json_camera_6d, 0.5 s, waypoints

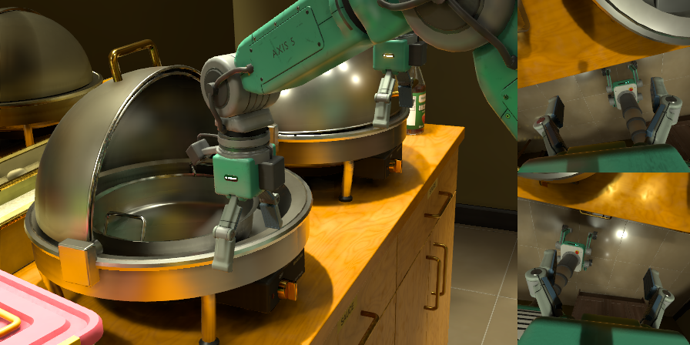R 224 -92 1190, 4 94 34, 46 -32 83, 116. L -12 97 927, 4 94 34, 46 -32 83, 116. Camera 619, -4 -94 -34
{"right": {"position": [0.224, -0.092, 1.190], "rotation": [-0.885, -0.122, 0.449, 0.463, -0.321, 0.826], "gripper": 0.116}, "left": {"position": [-0.012, 0.097, 0.927], "rotation": [-0.885, -0.122, 0.449, 0.463, -0.321, 0.826], "gripper": 0.116}}

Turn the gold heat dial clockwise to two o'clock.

{"right": {"position": [0.210, -0.059, 1.175], "rotation": [-0.889, -0.195, 0.414, 0.456, -0.322, 0.829], "gripper": 0.085}, "left": {"position": [-0.012, 0.097, 0.927], "rotation": [-0.885, -0.122, 0.449, 0.463, -0.321, 0.826], "gripper": 0.116}}
